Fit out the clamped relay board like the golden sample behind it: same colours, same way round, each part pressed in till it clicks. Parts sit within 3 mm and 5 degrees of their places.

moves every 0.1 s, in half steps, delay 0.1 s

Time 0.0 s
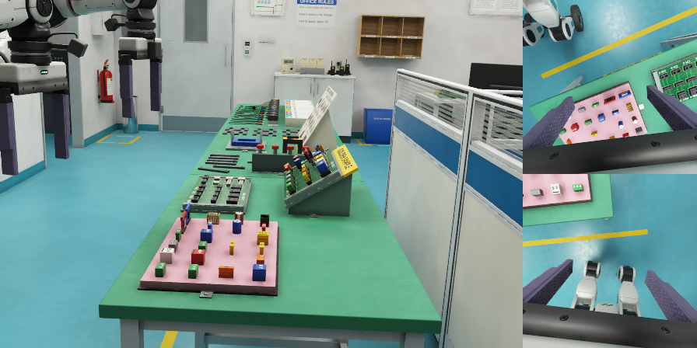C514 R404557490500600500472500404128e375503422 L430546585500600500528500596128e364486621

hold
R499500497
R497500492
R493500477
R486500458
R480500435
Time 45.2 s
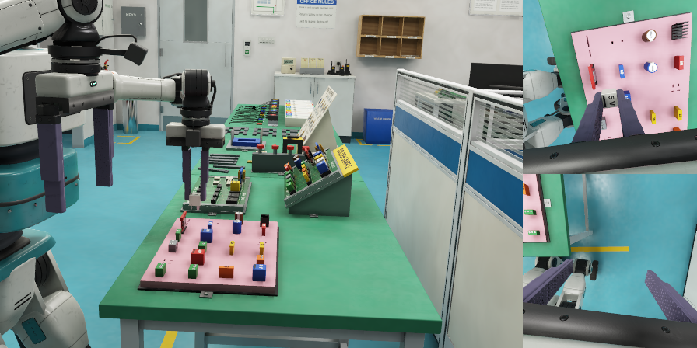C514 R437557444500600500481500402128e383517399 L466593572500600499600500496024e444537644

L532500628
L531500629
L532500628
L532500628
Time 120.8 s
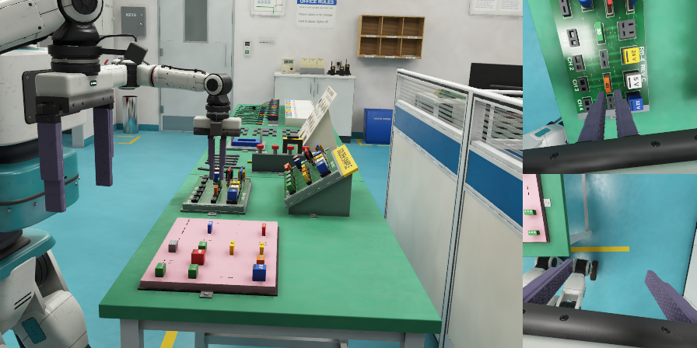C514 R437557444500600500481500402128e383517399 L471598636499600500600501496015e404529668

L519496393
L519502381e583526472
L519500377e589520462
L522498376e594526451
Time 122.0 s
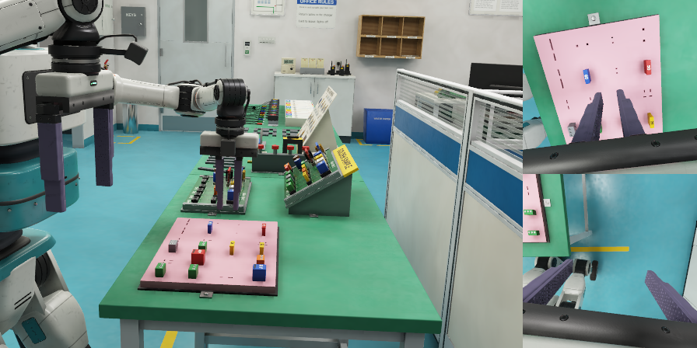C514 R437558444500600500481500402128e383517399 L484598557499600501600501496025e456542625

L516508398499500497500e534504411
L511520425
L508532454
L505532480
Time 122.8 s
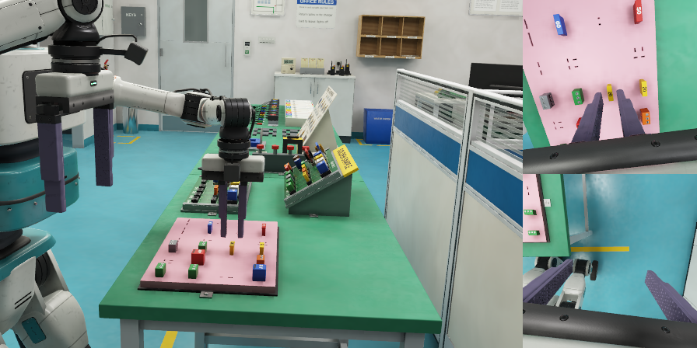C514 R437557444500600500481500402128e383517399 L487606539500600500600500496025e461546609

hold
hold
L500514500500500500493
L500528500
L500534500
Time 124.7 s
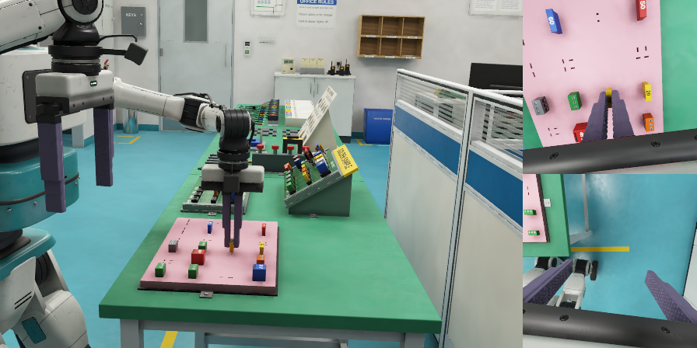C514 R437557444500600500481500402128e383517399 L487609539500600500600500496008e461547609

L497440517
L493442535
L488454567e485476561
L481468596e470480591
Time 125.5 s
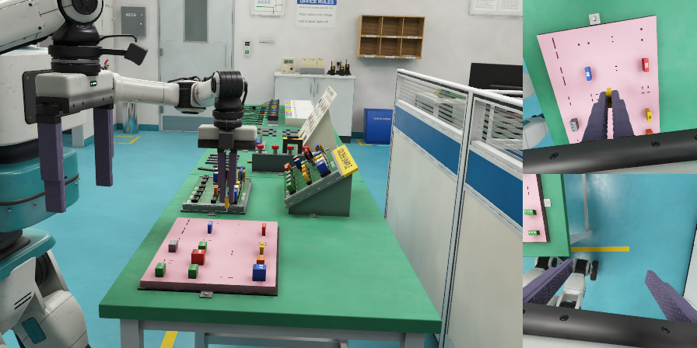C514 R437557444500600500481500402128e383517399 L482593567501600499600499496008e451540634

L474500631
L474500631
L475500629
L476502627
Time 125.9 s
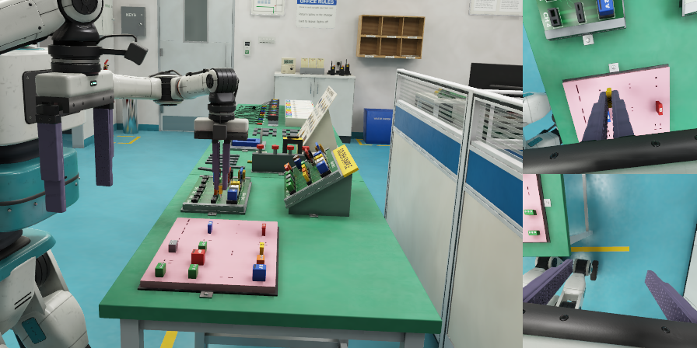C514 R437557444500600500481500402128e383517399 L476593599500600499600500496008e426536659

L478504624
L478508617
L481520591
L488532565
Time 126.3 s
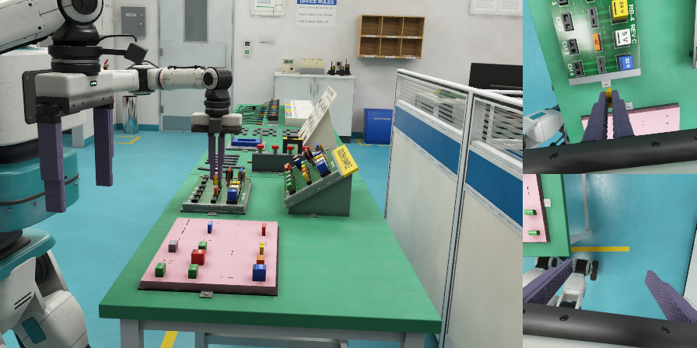C514 R437557444500600500481500402128e383517399 L471595625500600499600500496008e407530667

L495536536
L498534515
L499528502
L500520500
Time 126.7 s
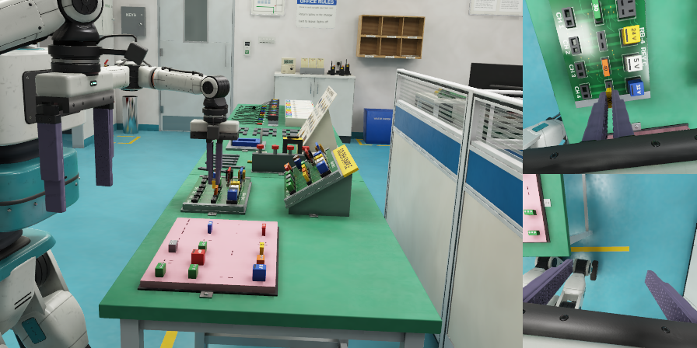C514 R437557444500600500481500402128e383517399 L469602631500600500600500496008e404530667

L500512500
L500506500
hold
hold
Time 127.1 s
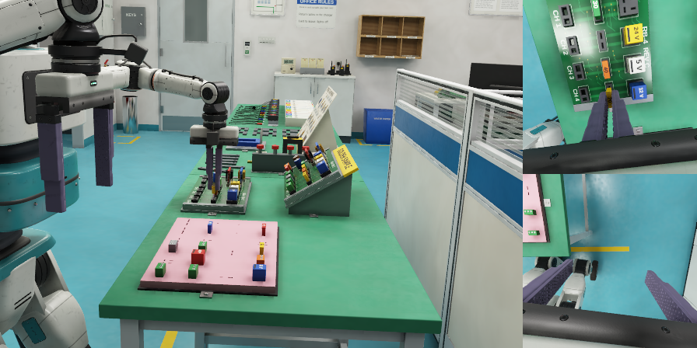C514 R437557444500600500481500402128e383517399 L470605631500600500600500496008e404530667

L501502498501500503500
L500504500500500507500
L500504500
L500504500
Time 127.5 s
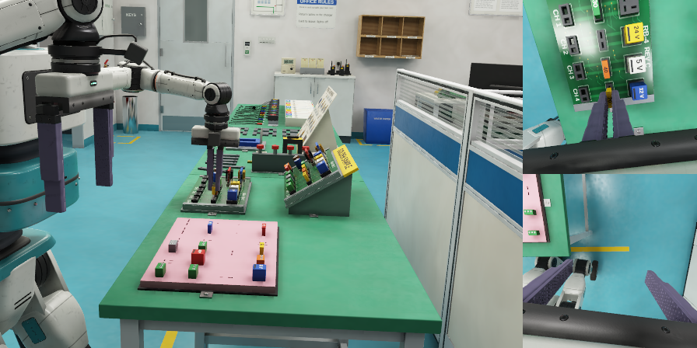C514 R437557444500600500481500402128e383517399 L470605631497600500600503496008e406530667

L500508500
L500514500
L500522500
L500530500
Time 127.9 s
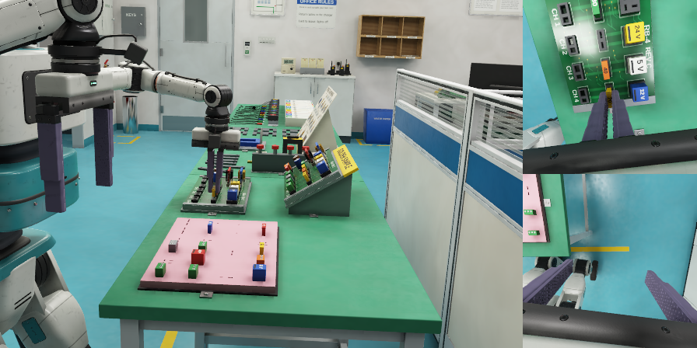C514 R437557444500600500481500402128e383517399 L470607631497600500600503496008e406531667

L500536500
L497540501
L497540501
hold
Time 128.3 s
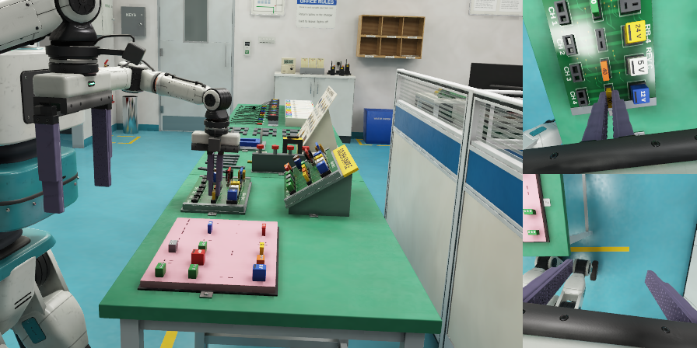C514 R437558444500600500481500402128e383517399 L470609631498600500600502496008e406531667

hold
L497516501
L497502501
L498498499
hold
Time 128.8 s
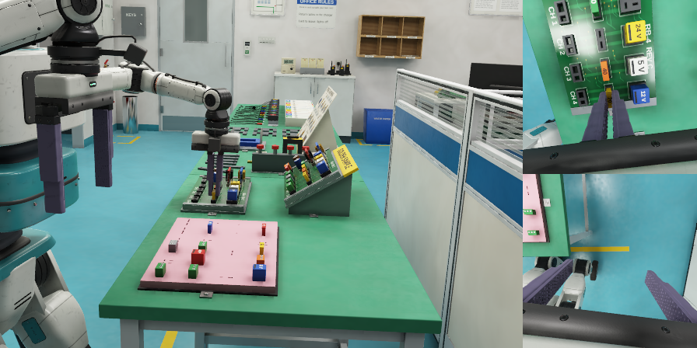C514 R437558444500600500481500402128e383517399 L470609631497600500600503496008e406531667

hold
hold
L498498499500500500510
L498498499500500500507
hold
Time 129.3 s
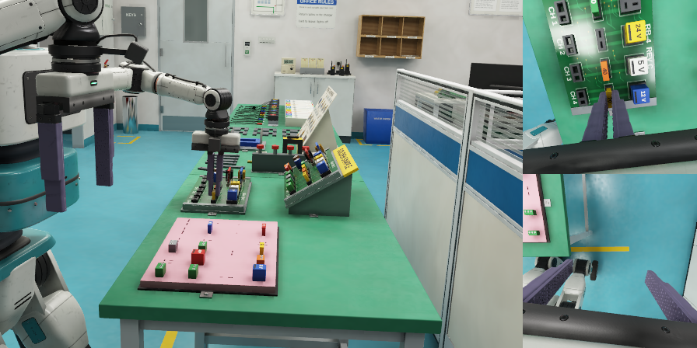C514 R437557444500600500481500402128e383517399 L470609631498600500600502496010e406531667

hold
L502498501
L502490501
L500478500
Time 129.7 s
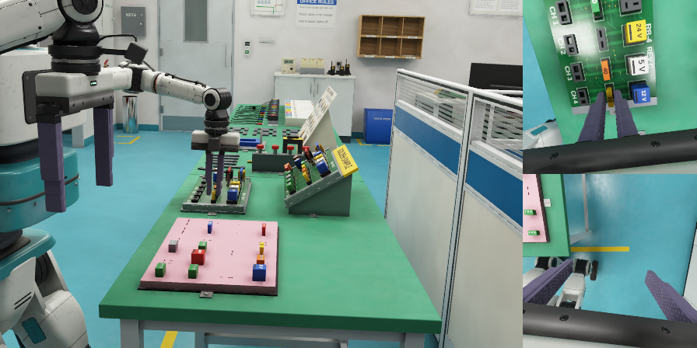C514 R437557444500600500481500402128e383517399 L470608631497600500600503496015e406531667

L501466494
L504458486
L512462460
L520470435500500500517
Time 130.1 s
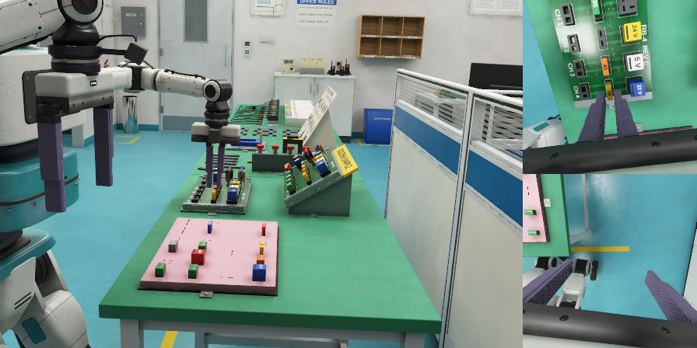C514 R437557444500600500481500402128e383517399 L470602630497600500600503496015e406531667

L530484406e575524475
L536494387e593524460
L539500374
L538502372498500499500
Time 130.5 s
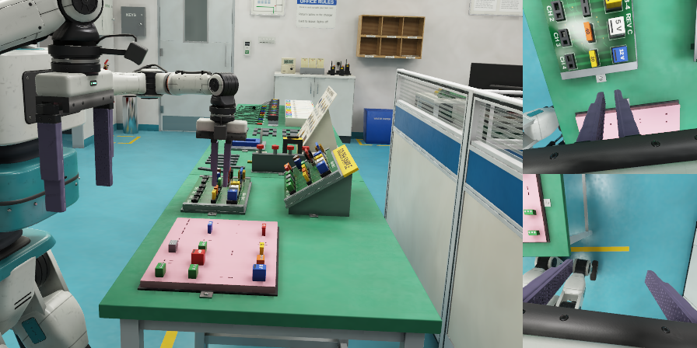C514 R437557444500600500481500402128e383517399 L476597611497600501600503496028e422535661

L539500370
L541500371499500497500
L539502370e583512405
L538500372e576504398
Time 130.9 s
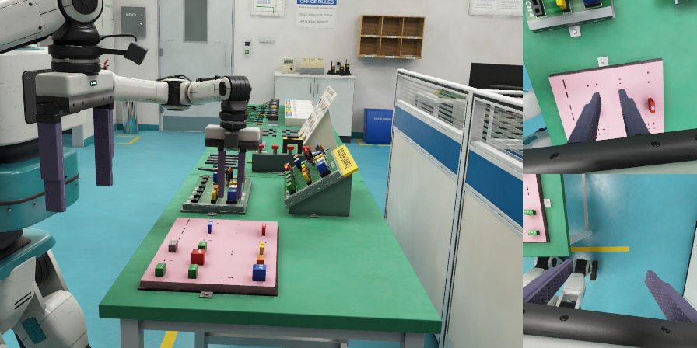C514 R437557444500600500481500402128e383517399 L485597579498600500600502496032e448541638

L539498370e566504391
L539500370499500497500e556504385
L539500370e544494385
L540502373
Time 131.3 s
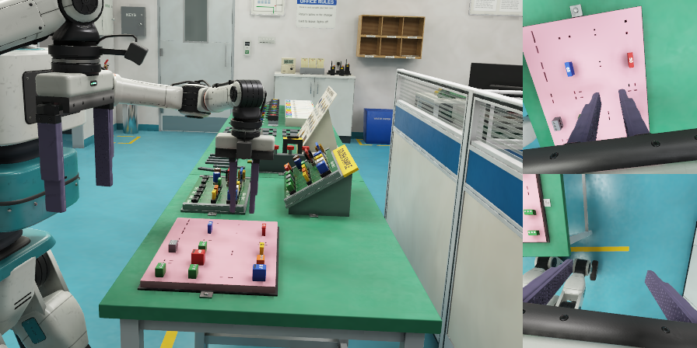C514 R437557444500600500481500402128e383517399 L493597555498600501600502496032e459542619

L538506381
L531512395
L524524424498500496500
L517534452
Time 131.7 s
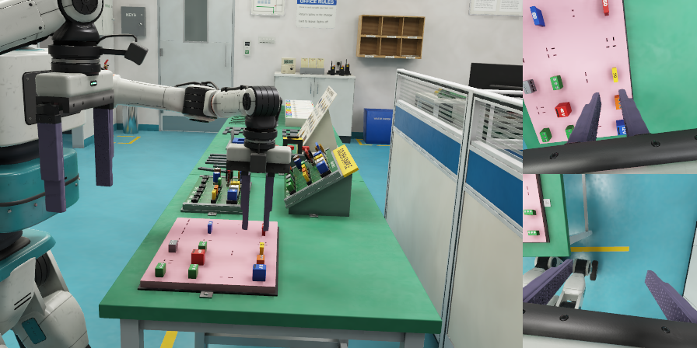C514 R437557444500600500481500402128e383517399 L501599527498600501600502496032e464541589

L509536477
L505530491
L501520498
L502510501
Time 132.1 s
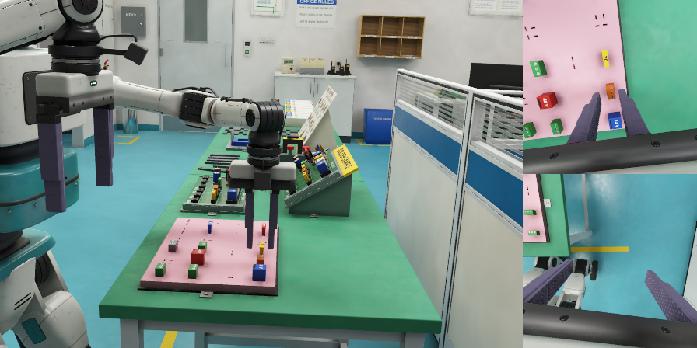C514 R437557444500600500481500402128e383517399 L503606522500600500600500496032e464543586

hold
hold
hold
L500514500500500500493
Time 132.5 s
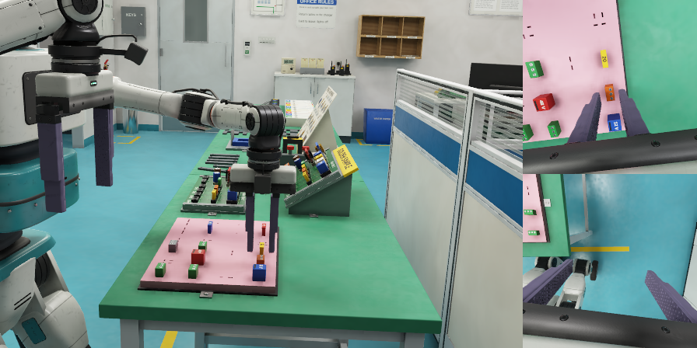C514 R437557444500600500481500402128e383517399 L503607522500600500600500496032e464544586

L500528500
L500532500
L500526500
L500514500
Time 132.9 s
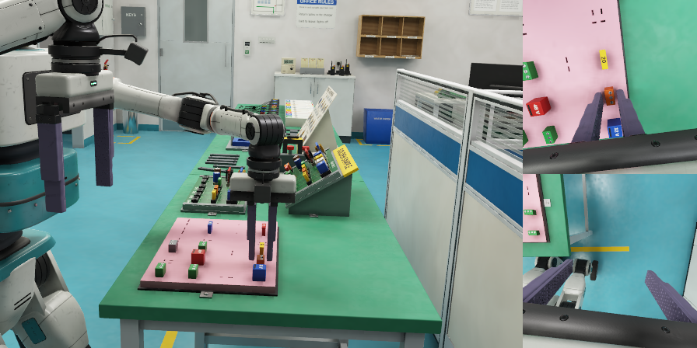C514 R437557444500600500481500402128e383517399 L503613522500600500600500496025e463547586

L500504500
hold
L500500500500500500475
hold
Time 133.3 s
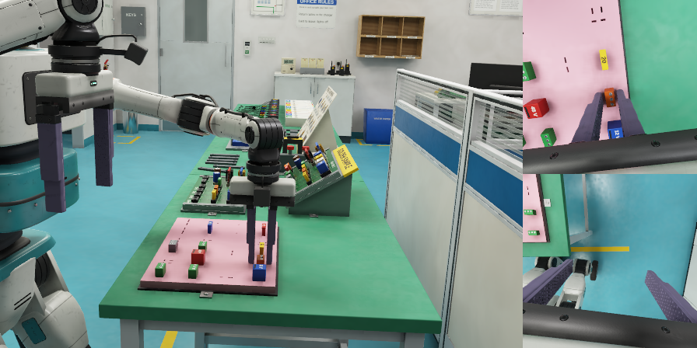C514 R437557444500600500481500402128e383517399 L503613522500600500600500496015e463547586

hold
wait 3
L500490500
L500476500
L500458500
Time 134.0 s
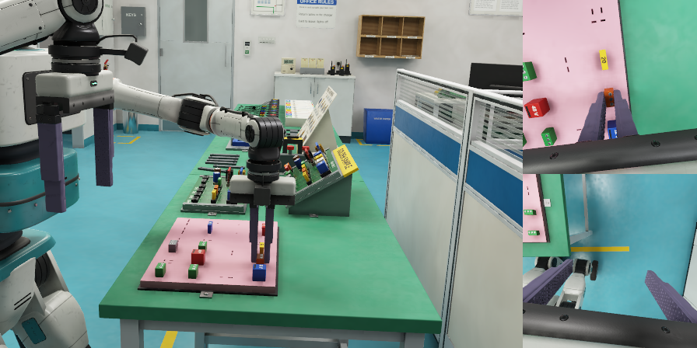C514 R437557444500600500481500402128e383517399 L503611522500600500600500496014e463546586

L500446504
L496440519e506468522
L490444536
L482454566
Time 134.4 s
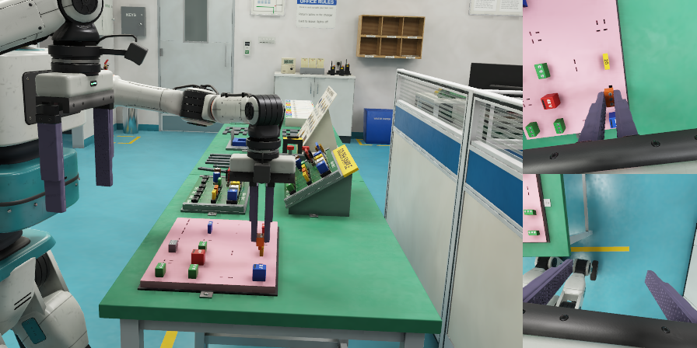C514 R437557444500600500481500402128e383517399 L502600525500600500600500496014e464541588

L476470593
L471484613
L467496624
L466502629e461504618
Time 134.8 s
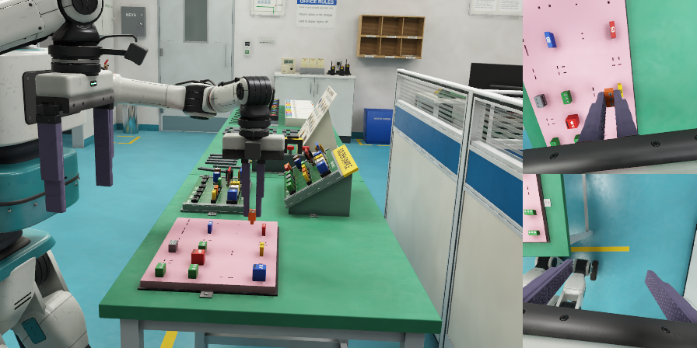C514 R437557444500600500481500402128e383517399 L497594546501600500600499496014e462540608

L466502629e450496617
L466502629e442492610
L466502629
L466500629
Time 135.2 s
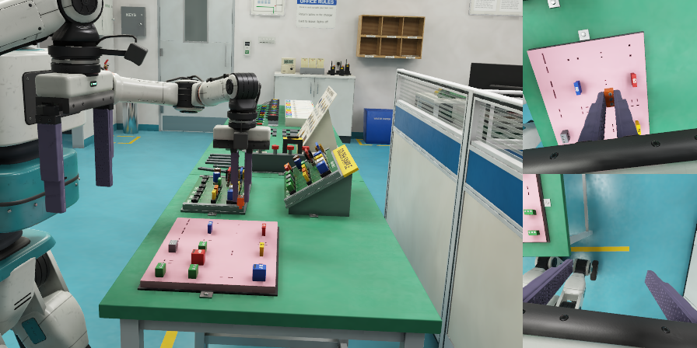C514 R437558444500600500481500402128e383518399 L489594577501600500600499496014e448540639

L466500629
L466502629
L466502629
L466500629
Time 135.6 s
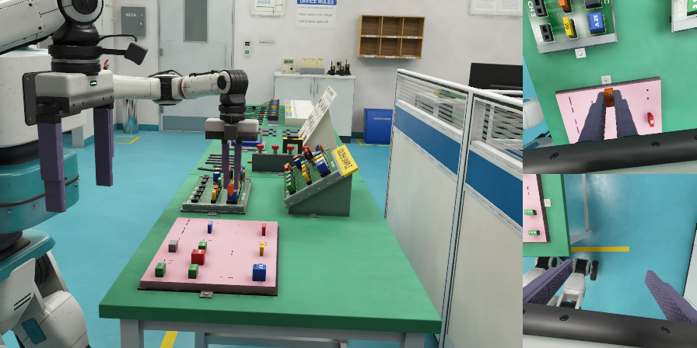C514 R437557444500600500481500402128e383518399 L481595605500600500600500496014e428537657

L467498627
L467500627
L467500627
L467500627
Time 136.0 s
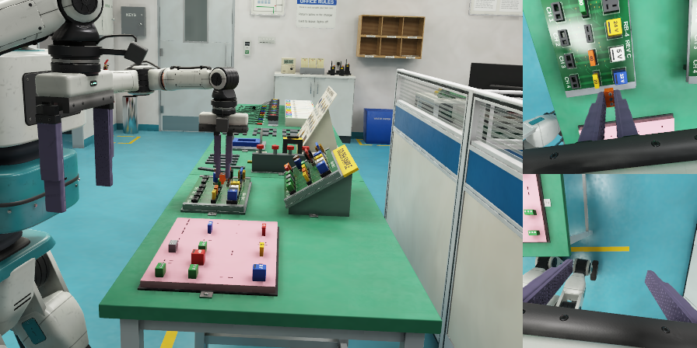C514 R437557444500600500481500402128e383518399 L475594629500600500600500496014e412533665

L467500627
L467500627
L466500629
L467500627
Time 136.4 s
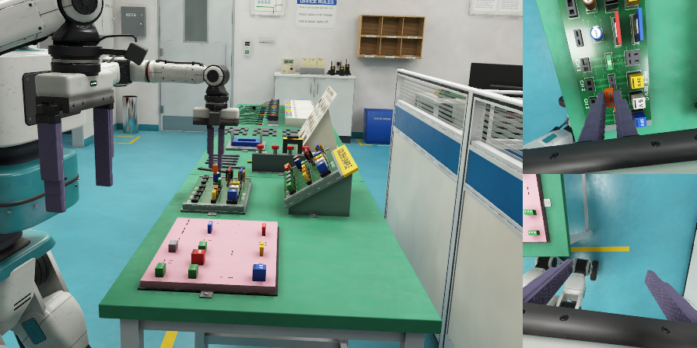C514 R437557444500600500481500402128e383518399 L467594661500600499600500496014e392525669

L467502627
L469504621e478498501
L471510613
L478522589
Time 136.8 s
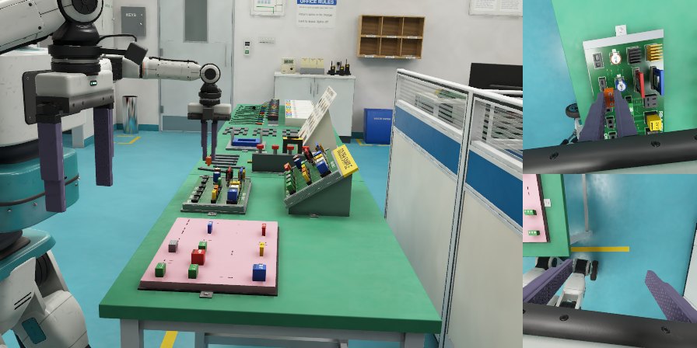C514 R437557444500600500481500402128e383517399 L461595684500600499600500496014e388524669

L484534563
L491536534
L496536514
L501530503
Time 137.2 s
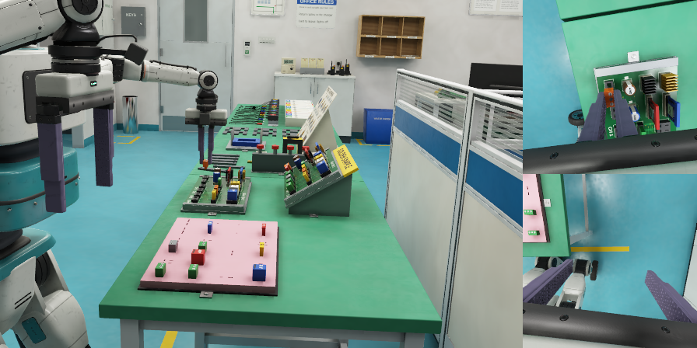C514 R437558444500600500481500402128e383517399 L458602696500600500600500496014e388524669

L503522499
L501512498
L500506500
hold
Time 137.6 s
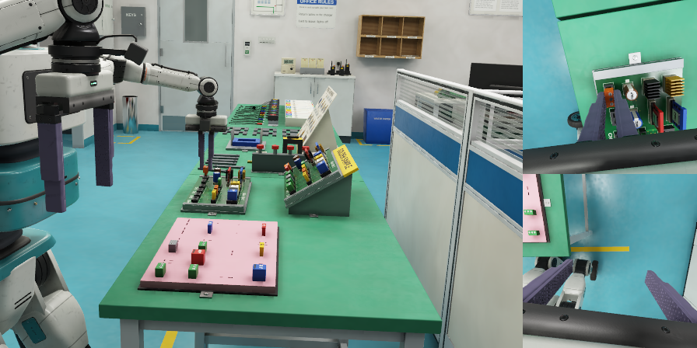C514 R437557444500600500481500402128e383517399 L458606696500600500600500496014e389525669

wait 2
L498502499
L498506499
L500510500
L500514500
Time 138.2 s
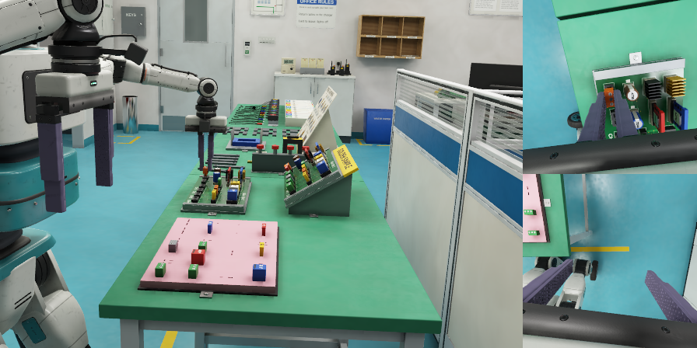C514 R437557444500600500481500402128e383517399 L458607696500600500600500496014e389525669

L500522500
L500528500
L500534500
L500542500
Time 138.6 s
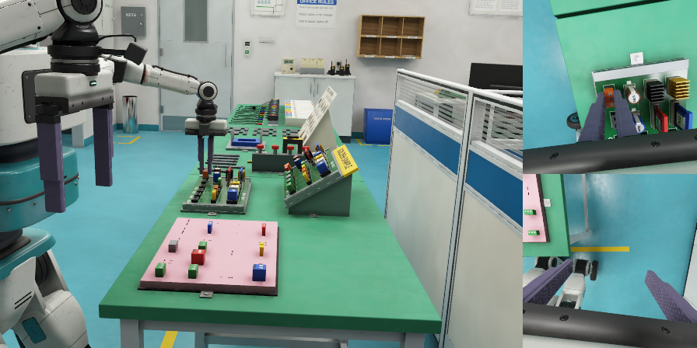C514 R437557444500600500481500402128e383517399 L458609696500600500600500496014e390525669

L500544500
hold
hold
L500522500
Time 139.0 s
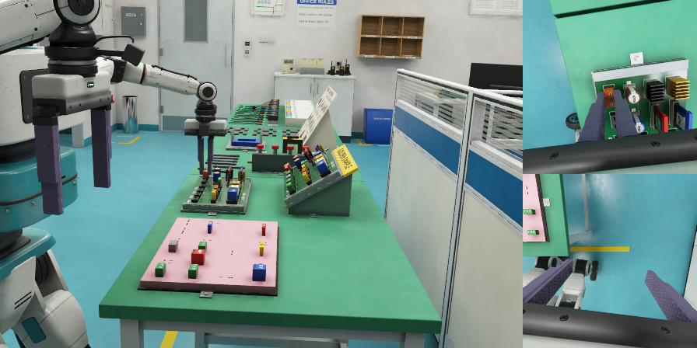C514 R437558443500600500481501402128e383517399 L458610696501600500600499497014e390525669

L500502500
L500498500
hold
hold
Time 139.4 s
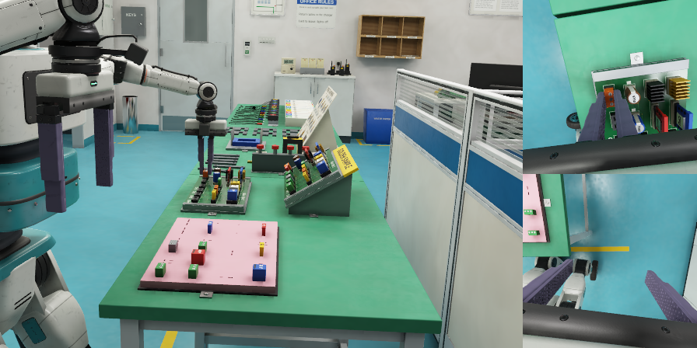C514 R437557444500600500481500402128e383517399 L458610696500600500600500496014e389525669

hold
L500498500500502500510
L500498500500502500507
hold
hold
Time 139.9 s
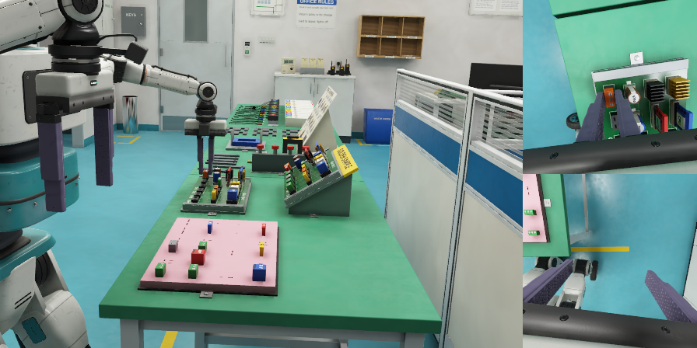C514 R437557444500600500481500402128e383517399 L458609696501600500600499496024e389525669

L500498500
L500490500
L501478498
L501464494
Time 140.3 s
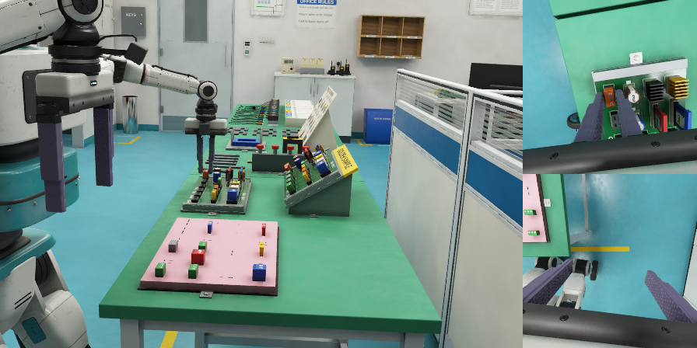C514 R437557444500600500481500402128e383517399 L458608696500600500600500496021e389524669

L504456486
L513458466
L523466441499500502504
L532482414
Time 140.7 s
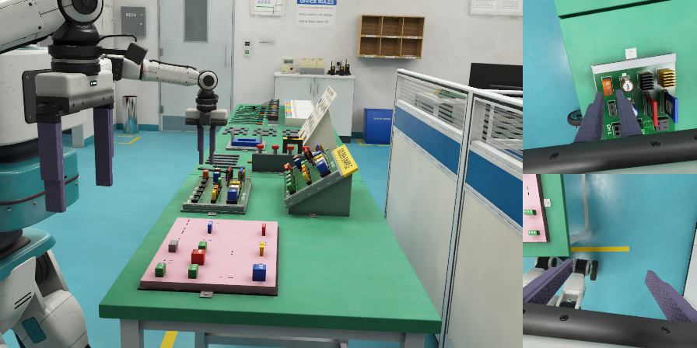C514 R437557444500600500481500402128e383517399 L459600692501600500600499496021e388524669

L540494396
L544500385500500500500
L543502384
L544502382
